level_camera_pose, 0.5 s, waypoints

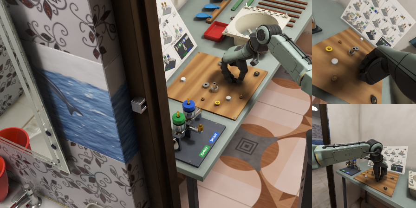R 163 1328 1519, 0 100 0, -85 0 52, 15, tips 20 38 149, 31 70 150, 8 73 150, -13 48 77. Camera 1347, -7 68 73, 99 10 0
R541832630500600500415500552015t500500500i500500500m500500500r500500500

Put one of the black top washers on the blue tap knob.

R540826629500600500415500552000t500503499i500498500m500499500r500501498
